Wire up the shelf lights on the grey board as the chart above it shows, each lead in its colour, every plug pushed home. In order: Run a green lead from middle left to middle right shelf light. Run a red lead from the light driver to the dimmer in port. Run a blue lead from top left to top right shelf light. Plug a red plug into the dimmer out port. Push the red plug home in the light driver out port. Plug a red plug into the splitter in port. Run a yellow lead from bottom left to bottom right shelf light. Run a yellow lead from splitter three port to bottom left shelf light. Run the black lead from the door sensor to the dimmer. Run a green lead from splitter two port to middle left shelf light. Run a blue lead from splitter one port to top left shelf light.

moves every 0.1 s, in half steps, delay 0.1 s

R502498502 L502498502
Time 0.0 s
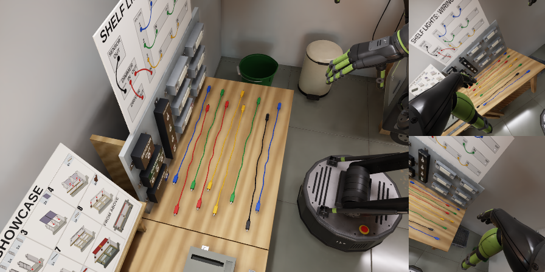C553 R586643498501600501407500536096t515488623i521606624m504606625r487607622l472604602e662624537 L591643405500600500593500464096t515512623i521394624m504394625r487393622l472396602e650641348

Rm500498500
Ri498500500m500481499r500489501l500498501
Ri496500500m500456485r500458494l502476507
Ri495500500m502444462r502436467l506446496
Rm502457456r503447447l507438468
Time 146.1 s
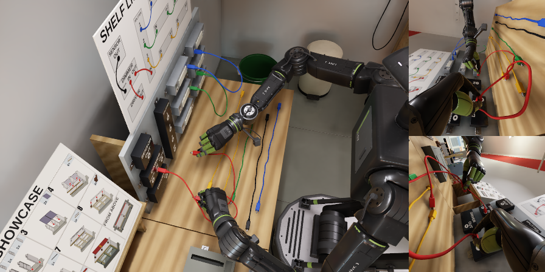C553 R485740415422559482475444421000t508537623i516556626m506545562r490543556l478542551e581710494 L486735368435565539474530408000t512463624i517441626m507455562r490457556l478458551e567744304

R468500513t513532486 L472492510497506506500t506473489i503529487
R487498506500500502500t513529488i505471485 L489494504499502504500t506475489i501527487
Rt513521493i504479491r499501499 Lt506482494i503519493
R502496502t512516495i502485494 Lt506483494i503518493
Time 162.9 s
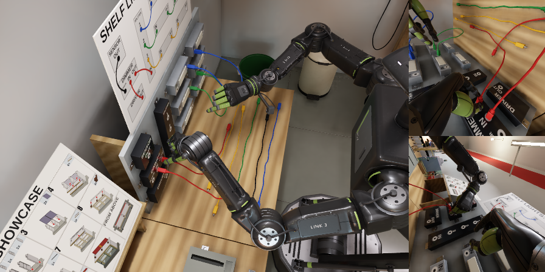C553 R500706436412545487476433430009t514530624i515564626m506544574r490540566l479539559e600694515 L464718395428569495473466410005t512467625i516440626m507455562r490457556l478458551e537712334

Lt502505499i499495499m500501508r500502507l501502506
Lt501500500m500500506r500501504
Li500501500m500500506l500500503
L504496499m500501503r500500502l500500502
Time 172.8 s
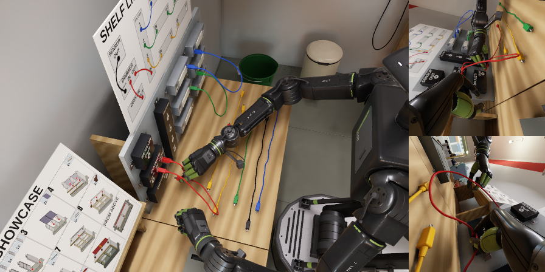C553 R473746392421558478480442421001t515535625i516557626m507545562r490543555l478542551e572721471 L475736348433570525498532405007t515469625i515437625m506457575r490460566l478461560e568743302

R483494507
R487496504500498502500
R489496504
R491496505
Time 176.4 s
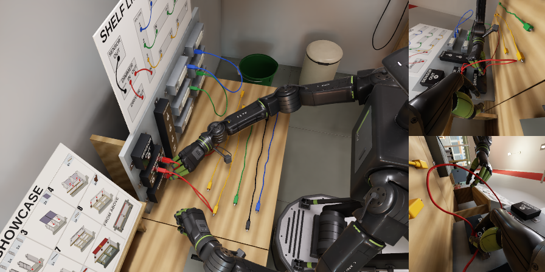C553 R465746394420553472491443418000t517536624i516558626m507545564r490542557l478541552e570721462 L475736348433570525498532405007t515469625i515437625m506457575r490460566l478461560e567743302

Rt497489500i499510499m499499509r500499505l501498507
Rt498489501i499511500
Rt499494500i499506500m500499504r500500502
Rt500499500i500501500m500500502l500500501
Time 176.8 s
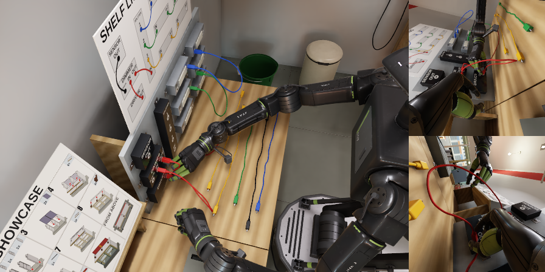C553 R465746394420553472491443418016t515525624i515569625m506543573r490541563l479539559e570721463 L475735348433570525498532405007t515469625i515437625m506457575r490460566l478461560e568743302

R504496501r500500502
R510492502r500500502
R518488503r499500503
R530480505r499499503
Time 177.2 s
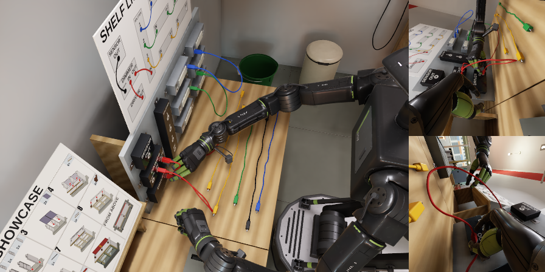C553 R467745394420553472491443418015t515526624i515568625m506543574r490541565l479539559e571721465 L475736348433570525498532405007t515469625i515437625m506457575r490460566l478461560e568743302

R545474507500504498500t500504500i500496500r500499501
R563474512503510494500
R579476515506514489500t500504500i500496500
R593480517508520485500t500503499i500497499
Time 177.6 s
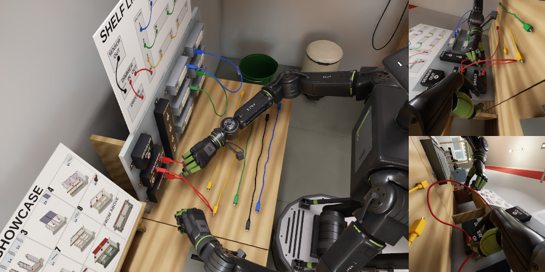C553 R480740397421558479483446418010t515529624i515565625m506543574r490540566l479539559e573712481 L475736348433570525498532405007t515469625i515437625m506457575r490460566l478461560e568743302

R602486520509526481500t501513496i502488496m500500498r500501498l500500498
R602490522511528480500t500504499i500495499m500500499r500501499l501500500
R596490523511530480500t501508498i501492498m500500497r500500497l500501498
R580494521509532481500t499492503i498508503m500500501r500500501l500500501
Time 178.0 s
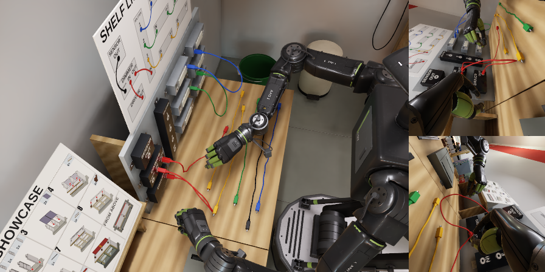C553 R501738403428569500458456420000t515536622i516557623m506543573r490540565l479539558e576693490 L475736348433570525498532405007t515469625i515437625m506457575r490460566l478461560e568743302

R564498516509532483500l500500501e492456485
R553498512508534485500i499508502
R547498512508534485500m500500501
R545500511506534487500
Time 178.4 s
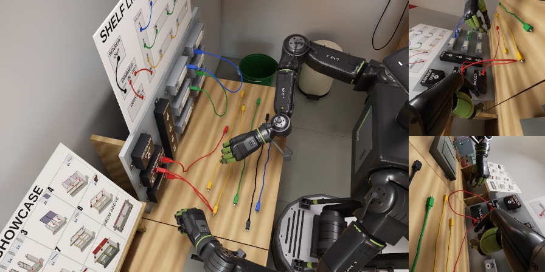C553 R514739408439576522435467432009t515530625i515564625m506544574r490540566l479539559e574686487 L475736348433570525498532405007t515469625i515437625m506457575r490460566l478461560e567743302

R545500511506534487500
R542498515506536487500e482486461
R540498518508536487500e482486459
R534500528508534487500e488492472
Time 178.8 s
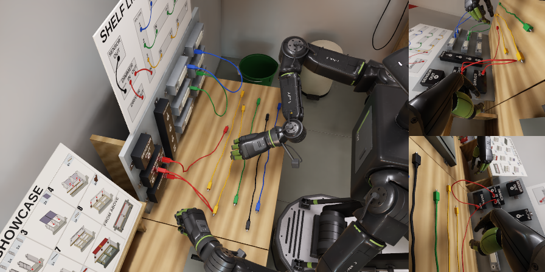C553 R523739413454579540416477451010t515529625i515564625m506543574r490540566l479539559e571683480 L475736348433570525498532405007t515469625i515437625m506457575r490460566l478461560e567743302

R526500539508534489500
R522500550510534489500
R521500556510534487500
R521502556510534487500
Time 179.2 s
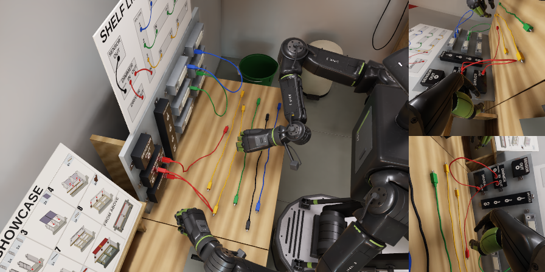C553 R529740424474579555405487473010t515529625i515564625m506543574r490540566l479539559e570683479 L475736348433570525498532405007t515469625i515437625m506457575r490460566l478461560e567743302

R519502556510534489500e500498500
R519502558510534489500e502496502
R519502560510534489500e502488498
R519510558510534489500e501476492
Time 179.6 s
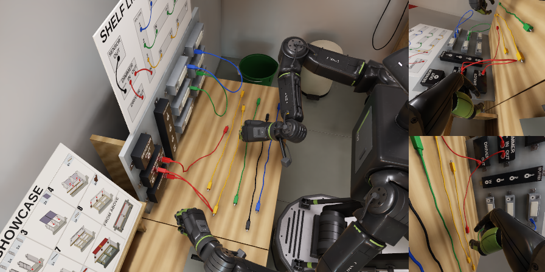C553 R534741438496576565400496498010t515529625i515564625m506543574r490540566l479539559e571682480 L475736348433570525498532405007t515469625i515437625m506457575r490460566l478461560e567743302

R515520555509534491500e500476490
R507540548509534493500e494502489
R495556542507532495500e488530484
R476552537504524499500
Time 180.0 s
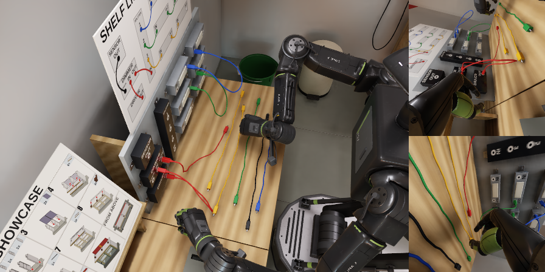C553 R536747447515572568402501521010t515529625i515564625m506543574r490540566l479539559e571680478 L475735348433570525498532405007t515469625i515437625m506457575r490460566l478461560e567743302

R456536533504516501500
R439518529502508500500
R431506523
R447500518
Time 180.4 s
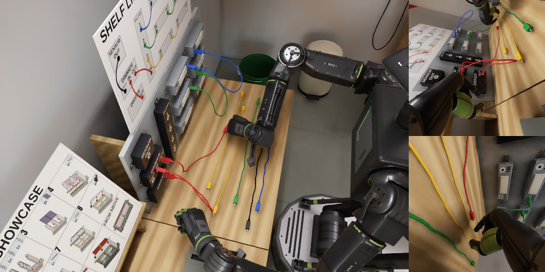C553 R523755455523570568405501532010t515529625i515564625m506543574r490540566l479539559e569687476 L475736348433570525498532405007t515469625i515437625m506457575r490460566l478461560e567743302

R466498511
R485498506
hold
hold
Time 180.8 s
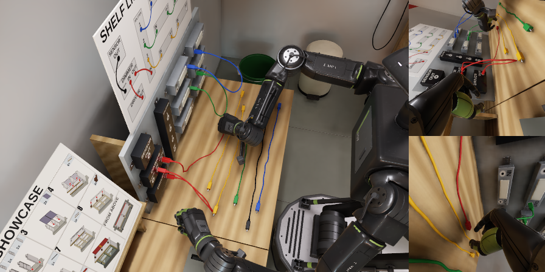C553 R518755456523570568405501531010t515529625i515564625m506543574r490540566l479539559e568687475 L475736348433570525498532405007t515469625i515437625m506457575r490460566l478461560e567743302

R496498501500502502500
R490498500500506502500
R484498499498510500500
R478498500498512502500
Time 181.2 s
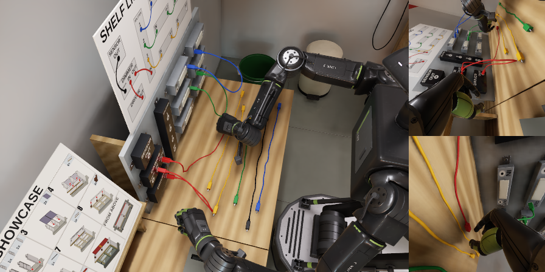C553 R516755456525570567406501535010t515529625i515564625m506543574r490540566l479539559e568688473 L475736348433570525498532405007t515469625i515437625m506457575r490460566l478461560e567743302

R480498501500510502500e492502474
R488498500500508502500
hold
R502498502
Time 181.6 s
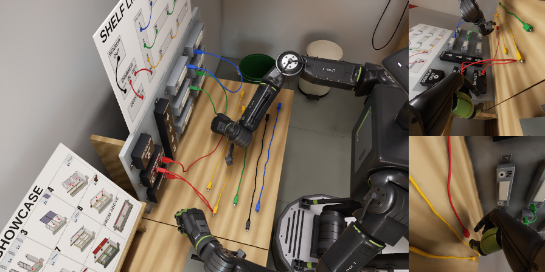C553 R512755455529571565409500541010t515529625i515564625m506543574r490540566l479539559e566689469 L475736348433570525498532405007t515469625i515437625m506457575r490460566l478461560e567743302

hold
hold
R500504502500498498500
R500510502500496498500
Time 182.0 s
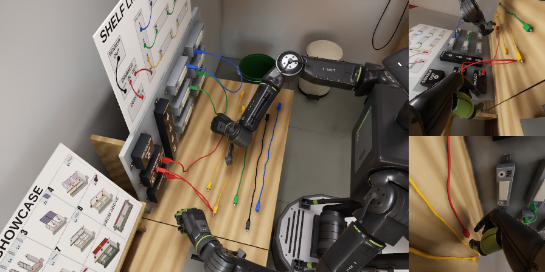C553 R512755456529571565408500540010t515529625i515564625m506543574r490540566l479539559e566689469 L475735348433570525498532405007t515469625i515437625m506457575r490460566l478461560e567743302

R500514502500494498500
R499518504
R499518504498498500500
R502516500
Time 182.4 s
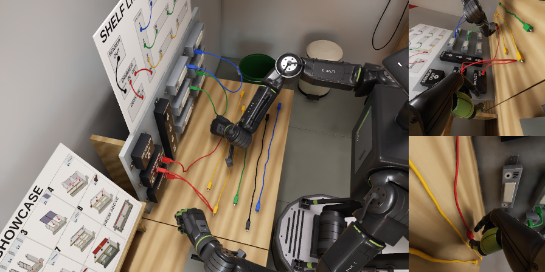C553 R511759456528570565407501538010t515529625i515564625m506543574r490540566l479539559e566692469 L475736348433570525498532405007t515469625i515437625m506457575r490460566l478461560e567743302

R502512500
R502508500
hold
Rt502500499
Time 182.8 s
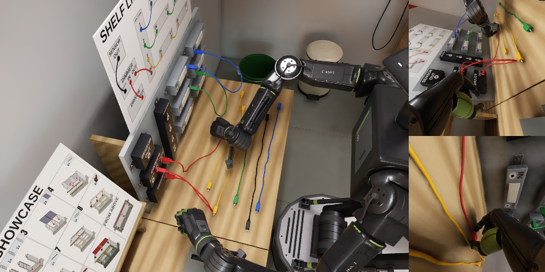C553 R511761456527571565407501538010t513529625i515564625m506543574r490540566l479539559e566693469 L475736348433570525498532405007t515469625i515437625m506457575r490460566l478461560e567743302

Rt502508499i500496500
Rt502507500
Rt502505500i501495500
Rt502505500i501494500
Rt502506500i501494500
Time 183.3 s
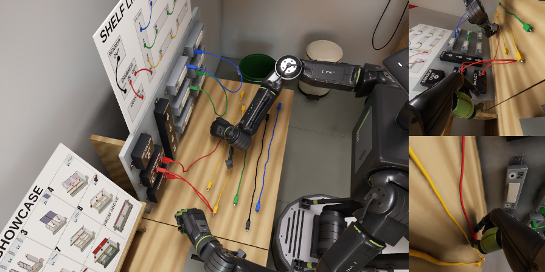C553 R511761456527571565407501537005t513533625i515561626m506543574r490540566l479539559e566693469 L475736348433570525498532405007t515469625i515437625m506457575r490460566l478461560e567743302

Ri501493500
Rt502502499i501495499
Rt503516495i503483495m500500499r500500499l500500499
Rt504528489i505472488m500500497r500500497l500500497
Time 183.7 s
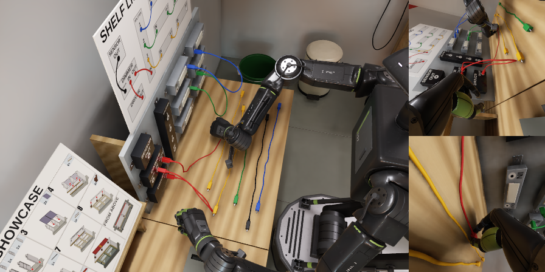C553 R511761456527571565407501537002t513534625i516559627m506543574r490540566l479539559e566693469 L475736348433570525498532405007t515469625i515437625m506457575r490460566l478461560e567743302

Rt505536483i507464481l501500497
Rm500500497r500500497
Rt506534484m500500497r500500497l501501498
Rm500500497l501501498
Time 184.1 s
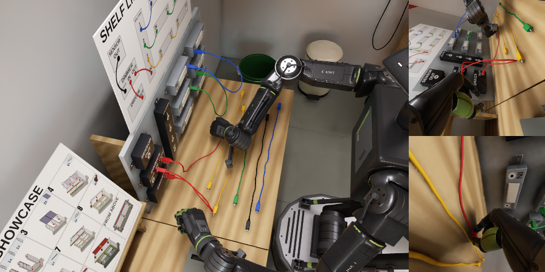C553 R511761456527571565407501538000t510538624i516558627m506544570r490540562l479539556e566693469 L475736348433570525498532405007t515469625i515437625m506457575r490460566l478461560e567743302

Rm500500497r500500497l500500498
Rm500500497r500500497l500500498
hold
Rm500500497r500501497l500501498
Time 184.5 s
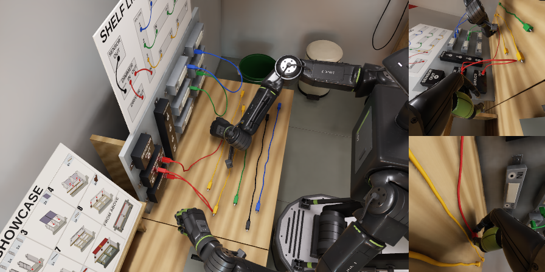C553 R511761456527571566407501538000t509538624i516558627m506544567r491540559l479540554e566693469 L475736348433570525498532405007t515469625i515437625m506457575r490460566l478461560e567743302

R504500501
R502494500t511532485m500500497l500501498
R500484498m500501498r499501499
R498474498t512530486i506468483m500501498l500501499
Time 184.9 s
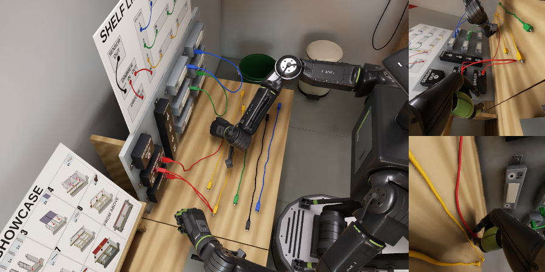C553 R511760456527571565407501537000t508538624i517557626m506544564r491541557l479541552e566693469 L475736348433570525498532405007t515469625i515437625m506457575r490460566l478461560e567743302

R498476498t511523491i504476489r499501499
R500482500t510516495i502482493m500501499r500501499l500501499
Rt510517495
Ri503482493r500501499
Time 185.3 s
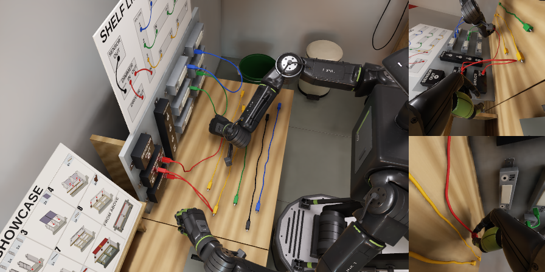C553 R510756455527571565407501537001t511536625i516557626m507545562r490542556l478542550e566690469 L475736348433570525498532405007t515469625i515437625m506457575r490460566l478461560e567743302

Ri503483494
R502498500t504520493
hold
hold
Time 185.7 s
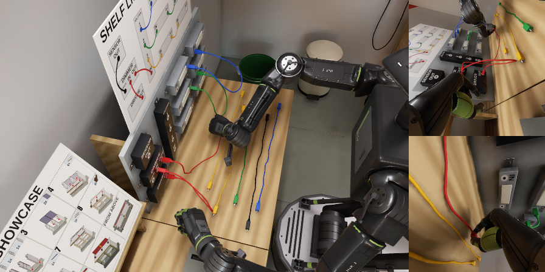C553 R510756455527571565407501537001t513536625i516558627m507546562r490543555l478542550e566690469 L475736348433570525498532405007t515469625i515437625m506457575r490460566l478461560e567743302

R503496496500494502500 L506496503
R504492490499488504500 L507496505
R507486481497480506500 L511498510502502500500
R508484473497472508500 L514498512502504500500
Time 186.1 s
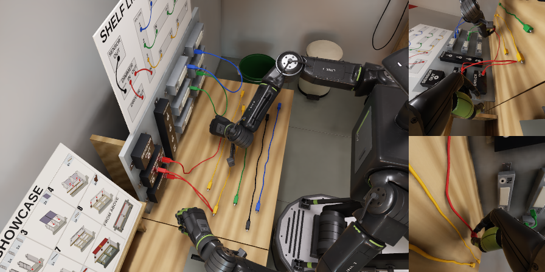C553 R510755454522571567405500531001t512536625i516558627m507546562r490543555l478542550e567689470 L476735348433570525497532405007t515469625i515437625m506457575r490460566l478461560e568744302

R509482469496468510500t503519493i503482493l500500501e507476517 L516498513502506502500
R509482467494468511500e508472515 L518496515502506502500
R509482467494466511500 L518498515502504500500
R509484469496466510500 L516498515502504500500
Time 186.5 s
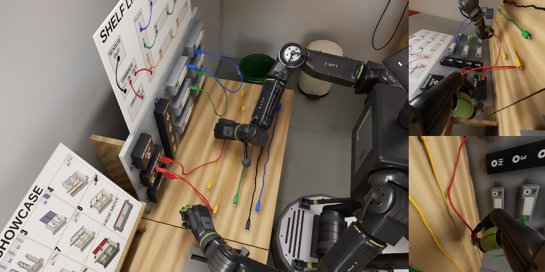C553 R511752445497575566400492504000t511537625i516558626m507546562r490543555l478542551e569683475 L479736352434569530493534406007t515469625i515437625m506457575r490460566l478461560e569745302

R509482469496466510500 L516496515502506500500
R509482469494466509500 L516498515502506500500
R509482469494466509500 L516498515502504500500
R507482469496466512500t504518494 L516498515502504500500
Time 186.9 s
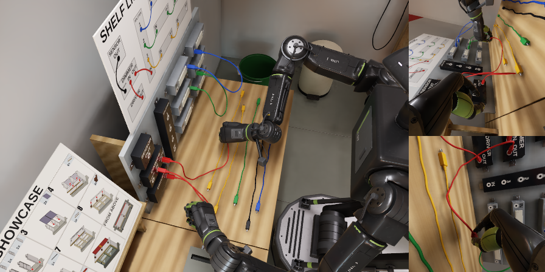C553 R512748438475576560404485478000t511537624i516558626m507546562r490543555l478542551e571680480 L482736355435568533490535407007t515469625i515437625m506457575r490460566l478461560e570746303

R505482468496466512500e511486518 L518498515502506500500
R501484470494466509500e512486516 L518498515502506500500
R488484472494468509500 L516496515502504500500
R476484472496466510500 L518496517502504500500
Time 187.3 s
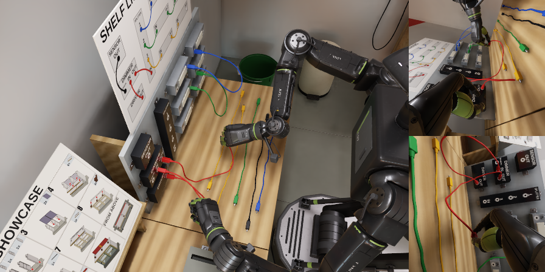C553 R510745430455575548414477455000t511537625i516558626m507546562r490543555l478542551e574678484 L485736358436568537486536408007t515469625i515437625m506457575r490460566l478461560e571748303

R468486473496466510500t504520493i503480492 L517498519502504500500
R464486472494466509500t504523491i504477490 L517498519502504500500
R462486472494466509500t505526490i505474489 L517498519502504502500
R460486473496466510500t506529488i505471487e504508511 L517498519
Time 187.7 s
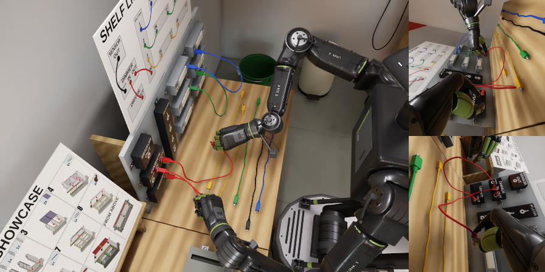C553 R503742423441573534428471437000t509537624i516558626m507546562r490543555l478542551e575679486 L488736362437567539483538409007t515469625i515437625m506457575r490460566l478461560e572749304

R460486473496464510500t508532486i506469485e501514506 L517498519502504500500
R458486473494464511500t510534484i506467482e501522508 L518498517
R455488479494466511500t513533484e499528506 L511498518
R454490486494466509500t517532485i505470483 L505498519500498502500
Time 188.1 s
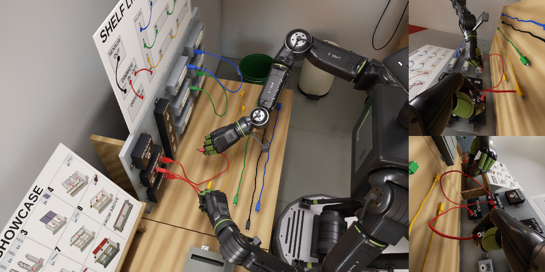C553 R492740415428569512452464420000t499542621i518551624m506546562r490543555l478542551e575683488 L492736366437566541481539410007t515469625i515437625m506457575r490460566l478461560e574750305

R452494498494466509500t519528488i505473484 L491496517498494502500
R451496512494470509500t521520492i503487492 L479496515498490502500
R461500516495478505500t509510495i500499500 L480496513498488502500
R473500514495486503500i500499500m500498501 L487496508498490502500
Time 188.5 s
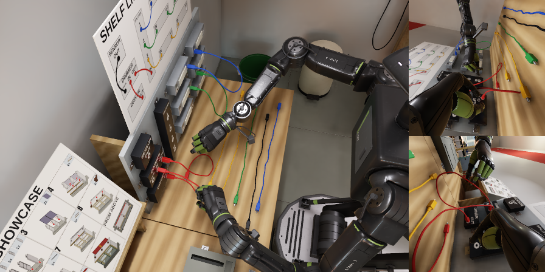C553 R481739415424565493472459413000t509558616i521530614m507547562r490543555l478542551e576693490 L488736369434566536487537408007t515469625i515437625m506457575r490460566l478461560e572750307

R489498506497492504500i500498499 L495496503
R499498504500498502500t507509496m500498500
Rt504478509i495523511m500497502r500499503l501499502
Rt504479509i496520511m500497511r500497511l501497509
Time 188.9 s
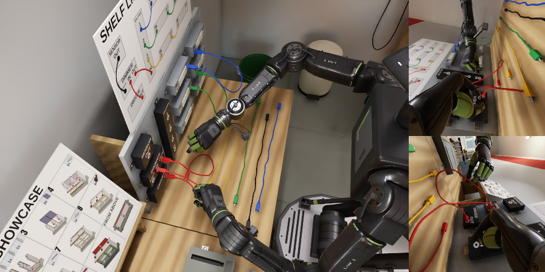C553 R479739416424564490476458413000t510557616i520532615m506547563r490543556l478542551e576696490 L487736369433566534489536408007t515469625i515437625m506457575r490460566l478461560e572750307

Rt505482508m500497511
Rt505485505i498515507r500499507
R512492500500502500500t504480504i497525505 L506492499498498500500
R527486496500504498500t505480504i497525505 L513486496498494500500
